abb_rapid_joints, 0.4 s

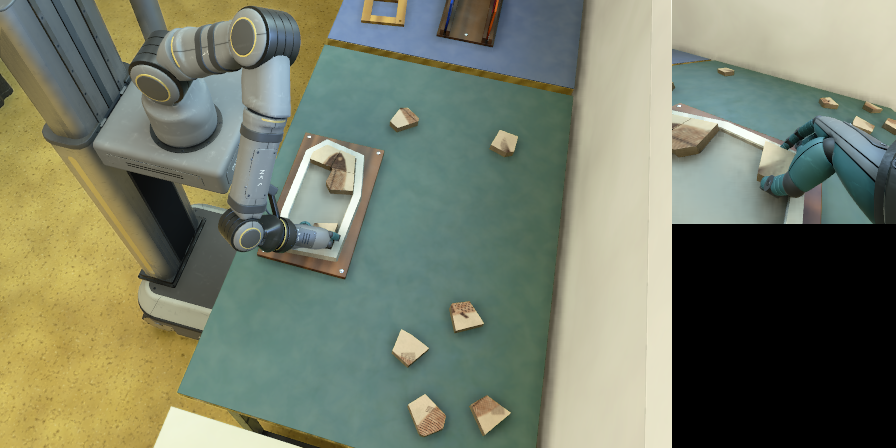R joints 1 52 -47 123 -77 -77 77, 391 -125 48, 2 55 -83, 100 -6 -1, 26, tips 13 11 104, 12 63 105, 5 37 53. Torso joints 569. Base. Camera 561 -627 1025, -13 47 -87, 96 27 0
MoveAbsJ [0.8,51.7,-47.5,123.4,-76.7,-77.3,76.8], vmax, fine, tool0;
g_MoveTo 26.3;
Set_thumb [12.5,11.5,104.4];
Set_index [12.2,63.2,105.2];
Set_middle [5.3,37.5,53.0];
Set_torso [569.1];
Set_base [0.0,0.0,0.0];

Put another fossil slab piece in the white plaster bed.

MoveAbsJ [1.9,53.5,-46.2,122.1,-75.6,-77.2,76.2], vmax, fine, tool0;
g_MoveTo 10.8;
Set_thumb [13.7,31.6,100.4];
Set_index [14.8,43.4,100.3];
Set_middle [5.3,37.5,52.9];
Set_base [-0.2,0.0,0.0];
